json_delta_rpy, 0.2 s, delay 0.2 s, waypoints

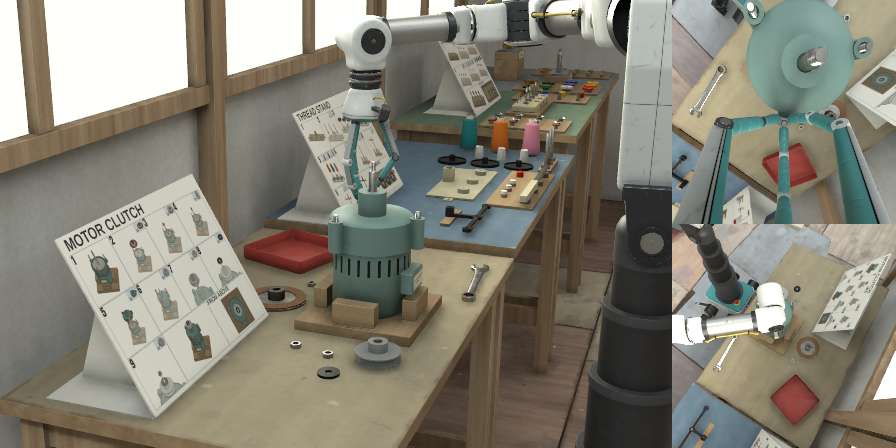R 517 -273 218, 0 0 -100, 98 19 0, 12, tips 0 -12 199, 11 7 199, -11 6 199. Base. Camera 59 1417 696, 28 -91 -29, -96 -29 1

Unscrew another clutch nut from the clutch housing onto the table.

{"arm": {"position": {"x": 0.6, "y": 0.1, "z": -2.1}, "rotation": {"roll": 0.0, "pitch": 0.0, "yaw": 1.4}, "grip": 0.00, "thumb": {"thumb_x": 0.0, "thumb_y": 8.1, "thumb_z": -2.5}, "index": {"index_x": -11.7, "index_y": -6.2, "index_z": -4.0}, "middle": {"middle_x": 13.1, "middle_y": -5.9, "middle_z": -4.4}}, "base": {"forward": 0.0, "left": 0.6, "turn_left": 0.0}}
